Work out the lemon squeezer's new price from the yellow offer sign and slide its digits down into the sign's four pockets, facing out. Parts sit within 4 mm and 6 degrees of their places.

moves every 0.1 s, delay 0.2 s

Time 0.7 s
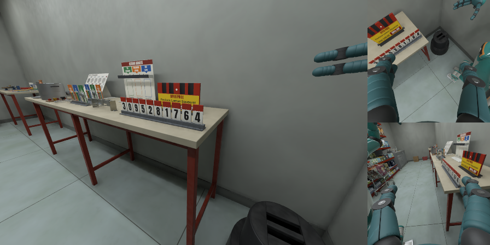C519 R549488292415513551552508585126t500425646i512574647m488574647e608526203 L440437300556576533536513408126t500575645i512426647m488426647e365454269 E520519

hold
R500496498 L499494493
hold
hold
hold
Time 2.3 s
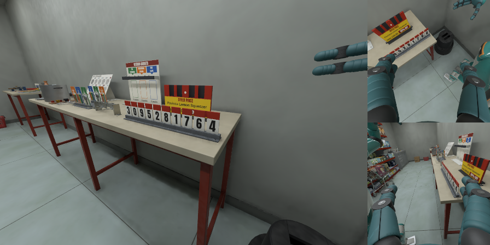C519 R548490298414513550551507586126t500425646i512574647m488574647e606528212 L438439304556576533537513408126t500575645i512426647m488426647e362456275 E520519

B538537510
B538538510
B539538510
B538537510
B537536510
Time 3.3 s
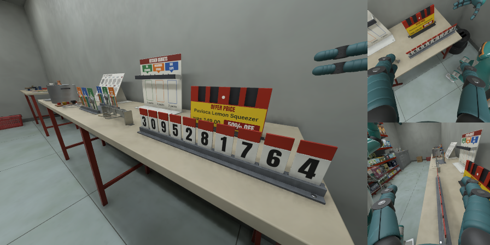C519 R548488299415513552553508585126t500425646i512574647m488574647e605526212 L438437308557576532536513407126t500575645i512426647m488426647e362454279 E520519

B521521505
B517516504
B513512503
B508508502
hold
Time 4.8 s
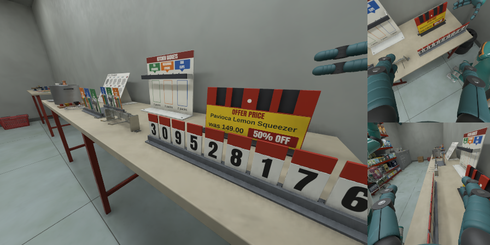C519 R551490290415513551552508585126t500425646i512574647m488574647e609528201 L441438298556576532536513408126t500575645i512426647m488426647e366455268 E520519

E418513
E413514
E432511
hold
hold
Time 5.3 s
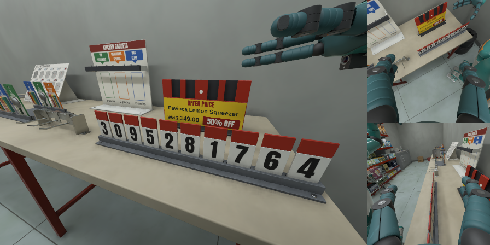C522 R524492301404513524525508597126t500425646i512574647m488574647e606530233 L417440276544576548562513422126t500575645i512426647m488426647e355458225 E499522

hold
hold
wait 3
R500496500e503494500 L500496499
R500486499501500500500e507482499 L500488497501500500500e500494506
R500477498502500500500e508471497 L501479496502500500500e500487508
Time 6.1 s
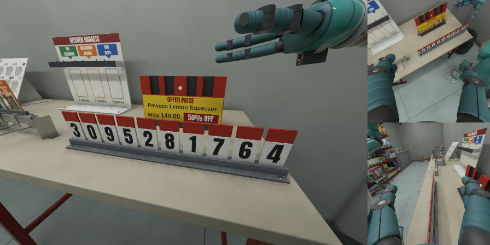C522 R519489308401513511512508599126t500425646i512574647m488574647e610526252 L416438269538576553572513431126t500575645i512426647m488426647e361454210 E495523

R500475499e506467495 L501476497e501480504
R500480500e502470493 L501480500e501480500
R500490501499500500500e500478492 L500488503499500500500e501485500
R500501502498500500500e500489493 L500498506498500500500e501495506
R500507502 L500505506e500502508
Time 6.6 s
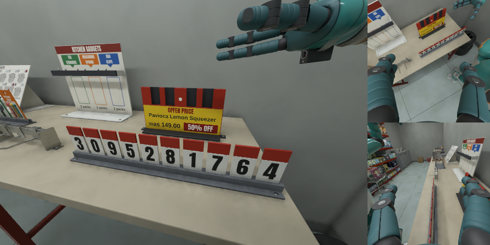C523 R518487306401513510511505599126t500425646i512574647m488574647e611521248 L415436265537575555572514432126t500575645i512426647m488426647e361455209 E495523

Le500502505
hold
hold
R500498498500500499500t500503500i500497500m500497500
R500499497t500512500i500489500m500489500
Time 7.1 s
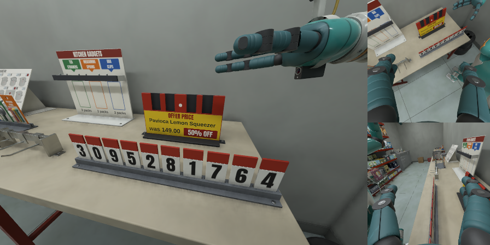C523 R517493304402513512513507599126t500425646i512574647m488574647e610525243 L414441266538576553571513431126t500575645i512426647m488426647e359460212 E495523

R500502496500501497500i500488500m500488500
R500505495500501496500t500510499i500489499m500489499
R500508494500501494500t500507499i500490499m500490499
R500511495500502493500t500506500i500489500m500489500
R500514496500502492500t500506500i500488500m500488500
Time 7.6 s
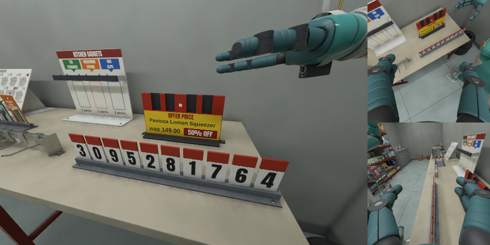C522 R517494302402518513514507599104t500438646i512560647m488560647e612522242 L414441266538576553571513431126t500575645i512426647m488426647e359460212 E495523

R500515497500502491500t500506500i500487500m500487500
R500515498500502491500t500507500i500488500m500488500
R500515498500502491500t500508500i500488500m500488500
R499515498500502491500t500509500i500488500m500488500
R499515499500502491500t500509500i500488500m500488500
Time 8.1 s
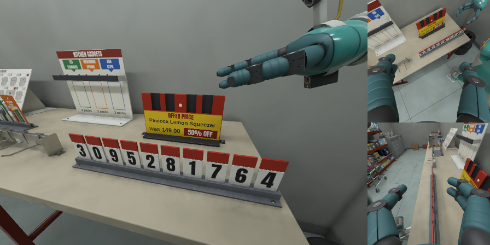C522 R517502301407533517519505598078t500448646i512542647m488542647e616518242 L414441266538576553571513431126t500575645i512426647m488426647e359460212 E495523

R500516500500502491500t500509500i500488500m500488500
R500516500500502491500t500509500i500488500m500488500
R500515500499502491500t500512500i500489500m500489500
R499515499499502491500t500512500i500495500m500495500
R499515499500503491500t500512500i500496500m500496500
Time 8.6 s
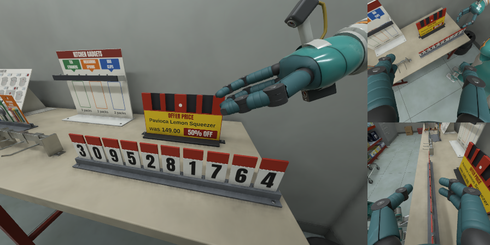C522 R517511301415548520524501597047t500461646i512525647m488525647e618515244 L414441266538576553571513431126t500575645i512426647m488426647e359460212 E495523

R499515500500502491500t500512500
R500514500500501493500t500503499i500496499m500496499
R500513500500501495500t500510496i500490497m500490497
R500511499t500502500i500499500m500499500
R499510499t500509498i500496499m500496499
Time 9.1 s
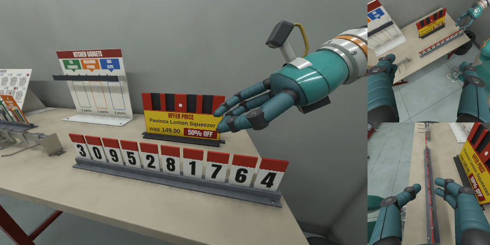C522 R517520301423560523527498596026t500476645i512519646m488519646e618513246 L414441266538576553571513431126t500575645i512426647m488426647e359460212 E495523

R500508500t500498502i500505502m500505502
R500506500t500499501i500504501m500504501
R500504500
R500503500
hold
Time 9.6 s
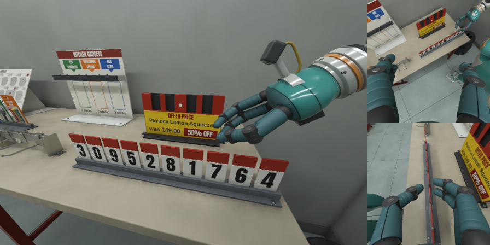C522 R517524300424561523527498596021t500480645i512518646m488518646e618515245 L414441266538576553571513431126t500575645i512426647m488426647e359460212 E495523

hold
hold
R500504500
R501510501
R501518501
R501523500
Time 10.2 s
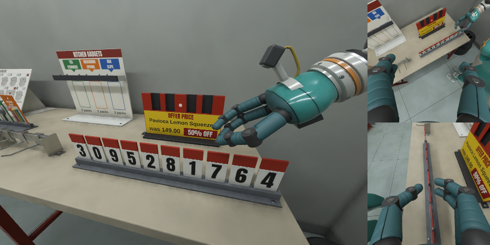C522 R517526300424561523527498596023t500479645i512519647m488519647e618516244 L414441266538576553571513431126t500575645i512426647m488426647e359460212 E495523

R501524500
R500520500t500503500i500496500m500496500
R500514500t500504500i500495500m500495500
R500508500t500504500i500495500m500495500
R500504500t500504500i500495500m500495500
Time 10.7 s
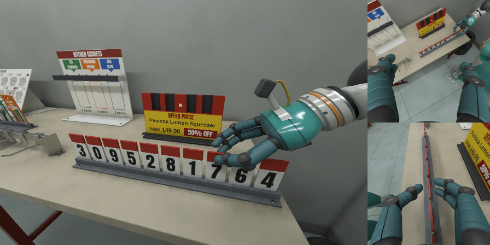C522 R518537301424561523527498596020t500481645i512518647m488518647e617520239 L414441266538576553571513431126t500575645i512426647m488426647e359460212 E495523

Rt500504500i500495500m500495500
Rt500504500i500495500m500495500
Rt500504500i500495500m500495500
Rt500504500i500495500m500495500
Rt500504500i500495500m500495500
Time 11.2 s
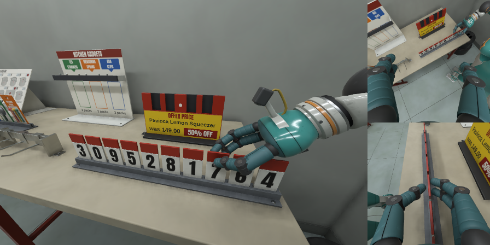C522 R518539301424561523527498596007t500487645i512511647m488511647e617520239 L414441266538576553571513431126t500575645i512426647m488426647e359460212 E495523

Rt500502501i500495500m500499500
R500499500t500509496i500493497m500492496
R500495500t500518490i500487493m500485492
R500489500t500525485i500482489m500480489
R500478500t500523486
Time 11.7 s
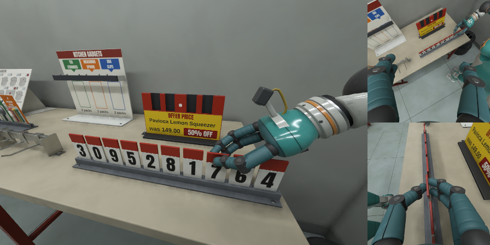C522 R518538301424561523527498596000t500490646i512506647m488507647e617520239 L414441266538576553571513431126t500575645i512426647m488426647e359460212 E495523

R500468501t500524486i500481490m500480490
R502458506
R502453512
R500454520
R495458528
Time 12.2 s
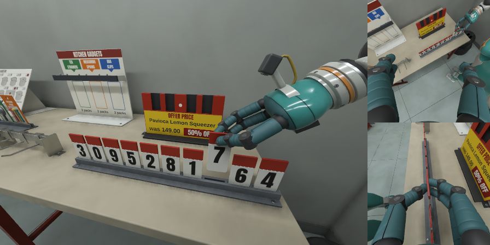C522 R518522302424561523527498596000t500491644i512506646m488507646e618512248 L414441266538576553571513431126t500575645i512426647m488426647e359460212 E495523

R484466532
R472474534
R465479535
R463481535
R464482534
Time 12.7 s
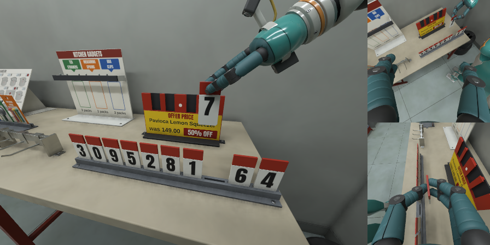C522 R510503318424561523527498596000t500491644i512506646m488507646e605503269 L414441266538576553571513431126t500575645i512426647m488426647e359460212 E495523

R464482534
R463482534
R463483533501501499500
R463483533
R464483534
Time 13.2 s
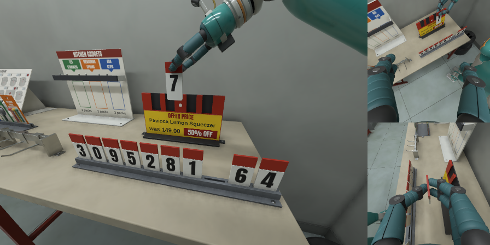C522 R490493338424561523527498596000t500491644i512506646m488507646e583494286 L414441266538576553571513431126t500575645i512426647m488426647e359460212 E495523

R468483538
R475487539
R488496538
R499506534
R504514522
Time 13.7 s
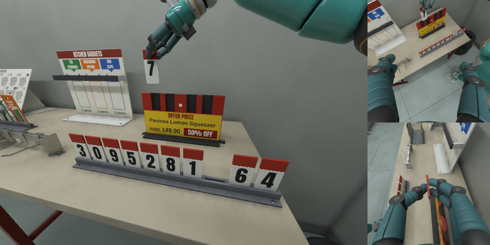C522 R474484357425562523528498596000t500491644i512506646m488507646e560480293 L414441266538576553571513431126t500575645i512426647m488426647e359460212 E495523

R503518509
R501516503
R500509501
R500504500
R501502500
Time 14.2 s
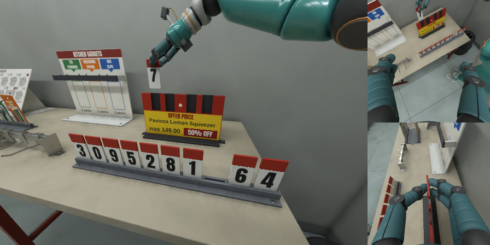C522 R475491366425561524528497596000t500491644i512506646m488507646e557482293 L414441266538576553571513431126t500575645i512426647m488426647e359460212 E495523

R501501500
hold
hold
hold
R500502501498501501500
R500504502497503501500
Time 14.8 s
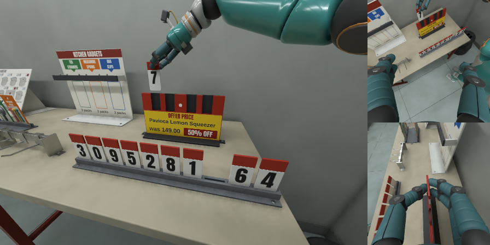C522 R475492366425561524528497596000t500491644i512506646m488507646e558482293 L414441266538576553571513431126t500575645i512426647m488426647e359460212 E495523

R500505501
R500504500
R500504500
R500505500
R500506500
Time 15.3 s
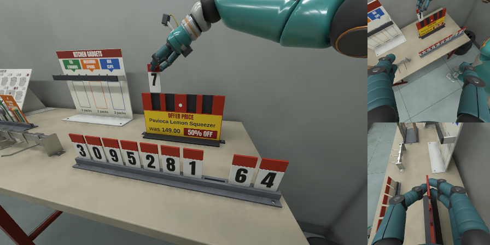C522 R475494366425561524531500595000t500491644i512506646m488507646e558483293 L414441266538576553571513431126t500575645i512426647m488426647e359460212 E495523

R500505500500500501500
R500503500
hold
hold
R500503500
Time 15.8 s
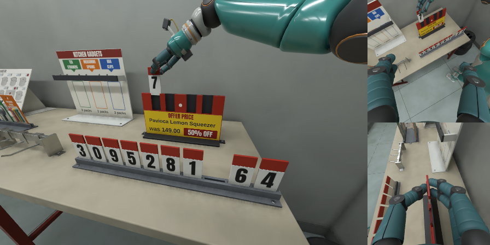C522 R475496366424561524531500595000t500491644i512506646m488507646e558485292 L414441266538576553571513431126t500575645i512426647m488426647e359460212 E495523

R500508500
R500516499
R499522499
R500524499
R500522500
R500517500
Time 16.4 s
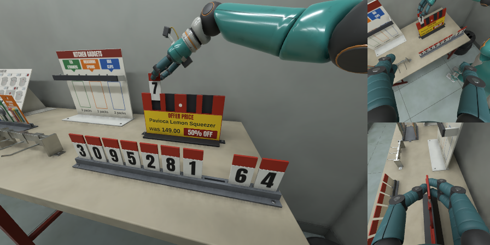C522 R475504366424561524531500595000t500491644i512506646m488507646e558490291 L414441266538576553571513431126t500575645i512426647m488426647e359460212 E495523

R500511500t500518491i500485493m500485493
R500507500t500506497i500495498m500495498
Rt500499500i500501500m500501500
R500502500t500498500i500502500m500502500
Rt500497500i500503500m500503500
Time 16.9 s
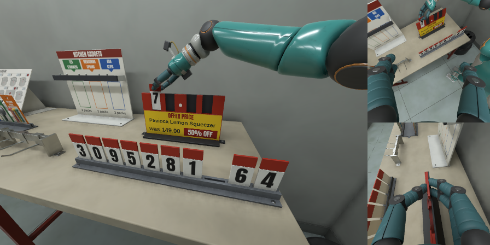C522 R475511366424560525531500595000t500490645i512506646m488507646e558493290 L414441266538576553571513431126t500575645i512426647m488426647e359460212 E495523

Rt500496500i500504500m500504500
Rt500490500i500511500m500512500
Rt500493500
R500499500m500507500
R500495500
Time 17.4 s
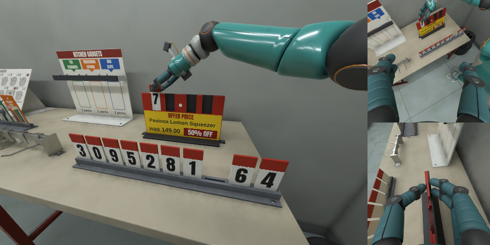C522 R475511366424561524531500595015t500483645i512514646m488515646e558493290 L414441266538576553571513431126t500575645i512426647m488426647e359460212 E495523

R500488500
R500477499
R499470495
R496474478e516497502
R495485459e527510497
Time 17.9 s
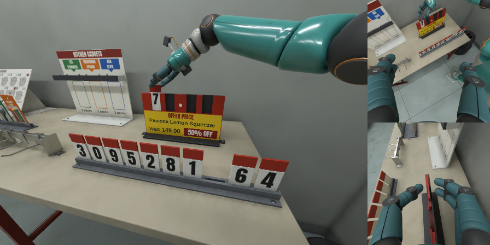C522 R475504365424561524531500595022t500480645i512519647m488519646e559489291 L414441266538576553571513431126t500575645i512426647m488426647e359460212 E495523

R507500451
R520504452
R533511459
R541513464500499501500
R544514467
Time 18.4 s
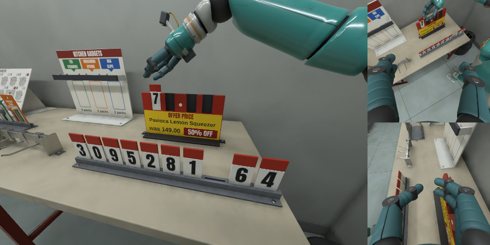C523 R480502345425561525532500595022t500480645i512519647m488519646e579500286 L415443267538576553571513431126t500575645i512426647m488426647e360462214 E495523

R545514468
R545514469500499500500
R544515469
R544514469500499500500
R544514468
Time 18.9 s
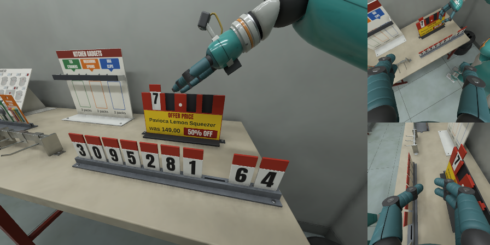C523 R504510326424560525531499595022t500480645i512519647m488519646e604509269 L415443268538576553571513431126t500575645i512426647m488426647e360462214 E495523

R544514468500499500500
R544514469
R544514469500499501500
R543514469
R538515472
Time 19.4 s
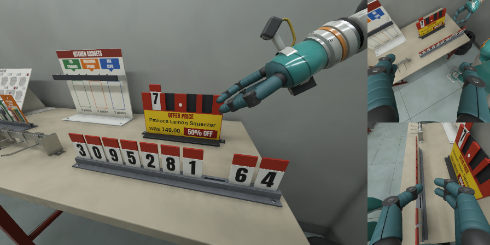C523 R527517309424560525530499595022t500480645i512519647m488519646e625510243 L415443268538576553571513431126t500575645i512426647m488426647e360462214 E495523

R531517477
R522520484
R514521491
R506516496
R502510499
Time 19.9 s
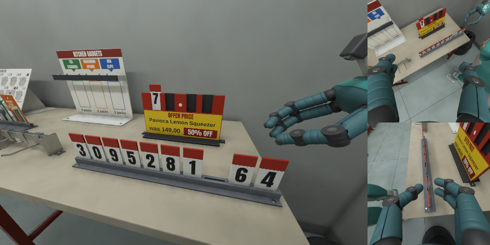C523 R544527296423559524529499596022t500480645i512519647m488519646e632509222 L415443268538576553571513431126t500575645i512426647m488426647e360462214 E495523

R500505500
R500502500
hold
hold
R499503500
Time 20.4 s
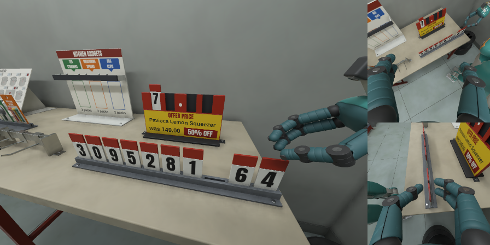C523 R545531295423560524529499596022t500480645i512519647m488519646e631510220 L415443268538576553571513431126t500575645i512426647m488426647e360462214 E495523

R499507500
R499513501
R499518501
R500518500
R500515500t500503500i500496500m500496500
R500510500i500495500
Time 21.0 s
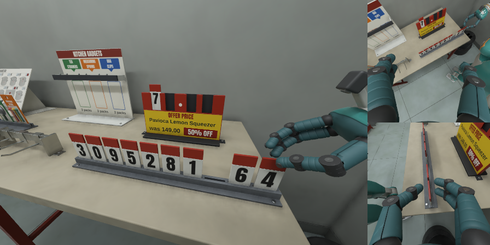C523 R544537296423560524529499596022t500480645i512519647m488519646e630514219 L415443268538576553571513431126t500575645i512426647m488426647e360462214 E495523

R500506500t500504500m500495500
Rt500504501i500495500m500495500
Ri500495500m500495500
Rt500504500i500495500m500495500
Rt500505500i500495500m500495500
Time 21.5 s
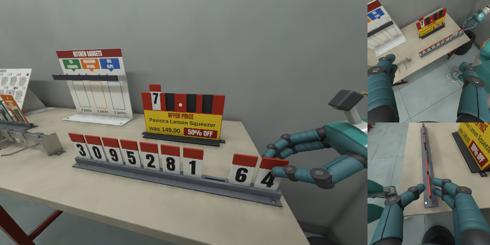C523 R544541296423560524529499596012t500485645i512513647m488514646e629515218 L415443268538576553571513431126t500575645i512426647m488426647e360462214 E495523

Rt500505500i500495500m500495500
Rt500505500i500495500m500495500
Rt500502499i500499499m500499499
R500499500t500511494i500492496m500491496
R500495500t500520488i500485492m500484492
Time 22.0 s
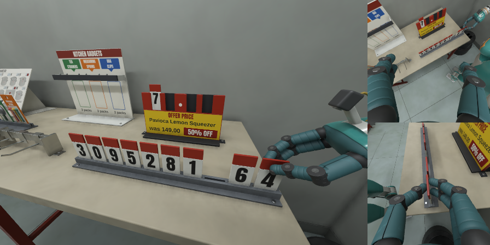C523 R544541296423560524529499596001t500490646i512507647m488509647e629515219 L415443268538576553571513431126t500575645i512426647m488426647e360462214 E495523

R500488500t500525485i500481490m500480490
R500477500t500523487
R501467502t500523487
R502459506
R501454511m500481490
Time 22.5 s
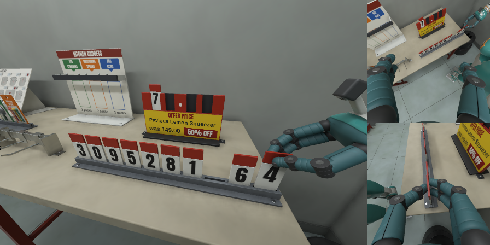C523 R544534296423560524529499596000t500492644i512506646m488507646e631511221 L415443268538576553571513431126t500575645i512426647m488426647e360462214 E495523

R499454520
R495459527
R482468531
R470476532
R463481532
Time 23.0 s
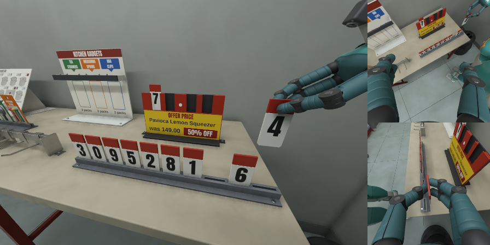C523 R543510305423560524529499596000t500492644i512506646m488507646e631501239 L415443268538576553571513431126t500575645i512426647m488426647e360462214 E495523

R461483532
R461484532501500500500
R460484532
R461485531
R461485530
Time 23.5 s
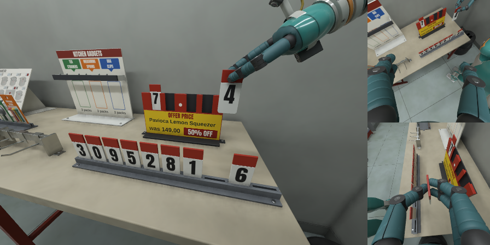C523 R523500323423560524529499596000t500492644i512506646m488507646e615498265 L415443268538576553571513431126t500575645i512426647m488426647e360462214 E495523

R460484531
R460484531
R461485531
R463486532
R466486535
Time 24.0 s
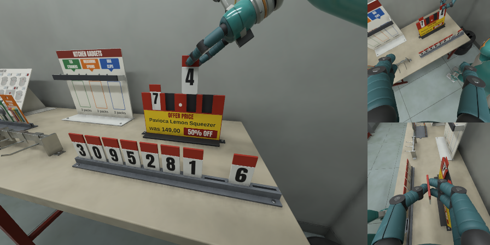C523 R502492341423559524529499596000t500492644i512506646m488507646e593492284 L415443268538576553571513431126t500575645i512426647m488426647e360462214 E495523

R474490537
R489499536
R501507531
R504515519
R503518508
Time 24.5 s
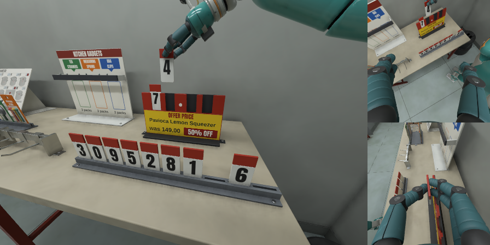C523 R490488360423559524529499596000t500492644i512506646m488507646e575485292 L415443268538576553571513431126t500575645i512426647m488426647e360462214 E495523

R501514502
R500507500
R500503499500500499500
R500502500
hold
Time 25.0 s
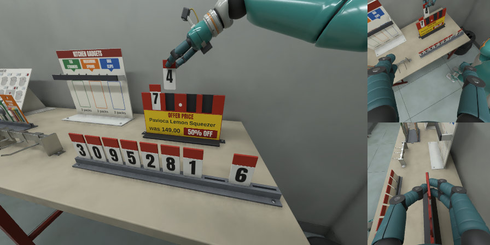C523 R491494363423559525530499595000t500492644i512506646m488507646e574488291 L415443268538576553571513431126t500575645i512426647m488426647e360462214 E495523

hold
hold
R500502500500502500500
R499504500499503500500
R499505500
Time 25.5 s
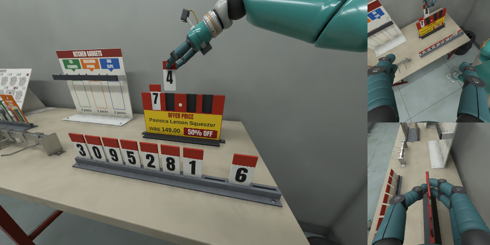C523 R491495363424560525531499595000t500492644i512506646m488507646e574488291 L415443268538576553571513431126t500575645i512426647m488426647e360462214 E495523

R499504500499501500500t500522487m500480489
R500505500
R500505500
R500505500
R500505500
